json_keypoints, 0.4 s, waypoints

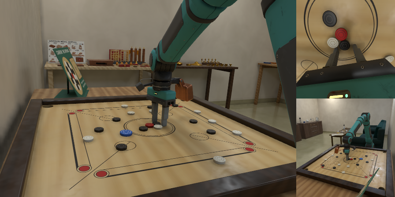R 841 -105 14, 0 0 -100, 96 29 0, 45. Base. Camera 107 215 289, 91 -34 -23, -33 -94 5
{"arm": {"points": [841.8, -104.7, 134.1, 810.4, -114.0, 14.2, 872.2, -95.3, 14.0]}, "base": [0.0, 0.0, 0.000]}

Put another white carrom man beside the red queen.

{"arm": {"points": [843.0, -108.4, 143.2, 812.0, -118.2, 23.2, 873.9, -99.1, 23.2]}, "base": [-0.2, 0.0, 0.000]}
